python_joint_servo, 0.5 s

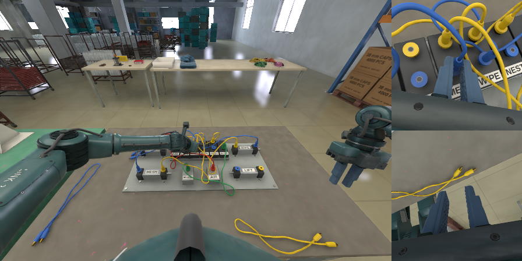R joints 88 86 -92 98 -80 103 31, 322 -469 199, -33 11 -94, -30 -95 0, 24. L joints 77 18 -106 79 39 -37 -118, 606 -7 86, 61 -35 -71, -49 -87 0, 11. Torso joints 426. Base. Head -2 39. Camera 114 -2 585, 78 -2 -63, -3 -100 0
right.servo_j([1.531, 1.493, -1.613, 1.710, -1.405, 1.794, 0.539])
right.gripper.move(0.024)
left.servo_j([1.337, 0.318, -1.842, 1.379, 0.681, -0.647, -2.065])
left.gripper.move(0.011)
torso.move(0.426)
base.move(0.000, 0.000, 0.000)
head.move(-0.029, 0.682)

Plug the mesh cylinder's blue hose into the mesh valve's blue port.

right.servo_j([1.528, 1.481, -1.615, 1.696, -1.405, 1.792, 0.535])
left.servo_j([1.282, 0.297, -1.840, 1.330, 0.587, -0.623, -2.030])
left.gripper.move(0.000)
head.move(-0.028, 0.682)
